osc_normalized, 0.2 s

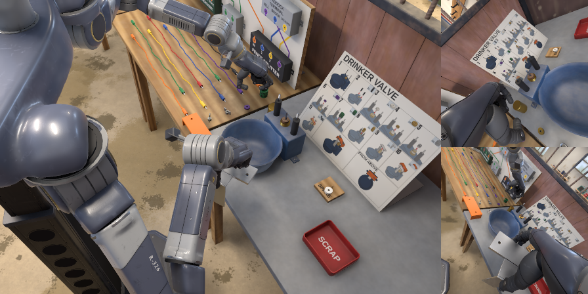R 364 -65 233, 0 0 -100, 71 71 0, 83, tips 15 -2 125, 24 96 126, 6 96 126, -10 43 56, -22 42 51. L 537 262 176, 0 0 -100, -95 30 0, 20, tips 17 -22 107, 17 -71 108, 7 -43 74, -10 -40 65, -22 -39 59. Base. Camera 225 -578 978, 15 61 -78, 97 -24 -1

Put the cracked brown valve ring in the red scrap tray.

[0.000, 0.000, 0.000, 0.000, 0.000, 0.000, -0.42, 0.000, 0.000, 0.000, 0.000, 0.000, 0.000, 0.000, 0.000, 0.000, 0.000, 0.000, 0.000, 0.000, 0.000, 0.000, 0.156, -0.196, 0.106, 0.000, 0.000, -0.070, 0.58, 0.000, 0.000, 0.000, 0.000, 0.000, 0.000, 0.000, 0.000, 0.000, 0.000, 0.000, 0.006, 0.000, 0.000, 0.000, 0.000, 0.000, 0.000]
